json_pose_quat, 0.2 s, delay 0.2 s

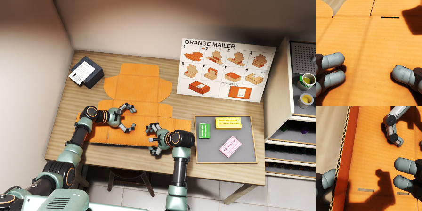R 483 -95 70, 19 61 -77, 91 18 38, 61, tips 0 -42 137, 12 36 136, -12 36 136. L 598 -5 13, 27 -79 -55, -96 -21 -17, 53, tips 0 35 131, 12 -36 136, -12 -36 136. Base. Camera 41 -193 1398, 42 5 -91, 12 -99 0
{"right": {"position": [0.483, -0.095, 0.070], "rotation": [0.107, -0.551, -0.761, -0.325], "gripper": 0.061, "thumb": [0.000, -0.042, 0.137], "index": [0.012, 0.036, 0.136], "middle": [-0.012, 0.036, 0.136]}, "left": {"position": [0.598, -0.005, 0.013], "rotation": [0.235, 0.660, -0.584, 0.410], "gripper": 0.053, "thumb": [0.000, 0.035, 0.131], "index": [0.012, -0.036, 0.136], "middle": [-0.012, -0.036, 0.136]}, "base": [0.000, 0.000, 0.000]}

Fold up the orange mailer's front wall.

{"right": {"position": [0.542, -0.093, 0.063], "rotation": [0.108, -0.551, -0.761, -0.325], "gripper": 0.044, "thumb": [0.000, -0.034, 0.135], "index": [0.012, 0.036, 0.137], "middle": [-0.012, 0.036, 0.137]}, "left": {"position": [0.590, 0.000, -0.009], "rotation": [0.239, 0.665, -0.587, 0.396], "gripper": 0.071, "thumb": [0.000, 0.047, 0.135], "middle": [-0.012, -0.045, 0.140]}}
